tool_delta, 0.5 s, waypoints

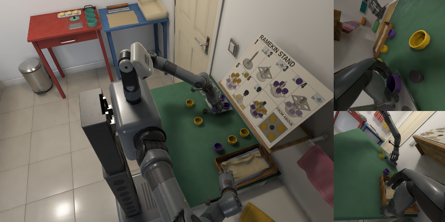R 260 1052 411, 14 96 23, 10 -25 96, 58, tips 17 10 124, 27 84 125, 6 84 124, -16 84 121. L 307 1090 945, 39 91 16, -36 -1 93, 54, tips 17 -12 124, 27 -83 125, 6 -83 125, -16 -80 121. Base. Camera 1148, -1 77 64, 100 1 0

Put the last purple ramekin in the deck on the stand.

R500500500500500500501t500500500i500500500m500500500r500500500 L499500498500500500508t500505500i500497500m500496500r499494500 B500500500
